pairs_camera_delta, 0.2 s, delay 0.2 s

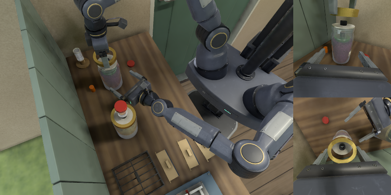R -164 -165 697, -2 44 90, 25 87 -43, 88. L -105 -69 775, -74 -49 47, 66 -66 36, 110. Base. Camera 764, 1 -44 -90

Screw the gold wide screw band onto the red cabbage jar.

R: position x=+0 y=+0 z=+0 grip=-10 | L: position x=-5 y=+1 z=+7 rotation rx=+2.0 ry=-0.2 rz=-0.2 | base forward=+0 left=+0 turn_left=+0.0
